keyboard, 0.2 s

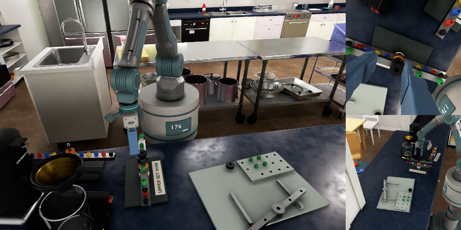R -153 527 678, -1 100 0, -22 0 98, 49. Base. Camera 720, -1 52 86, 100 1 0

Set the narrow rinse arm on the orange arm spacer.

> d52 s16 q3
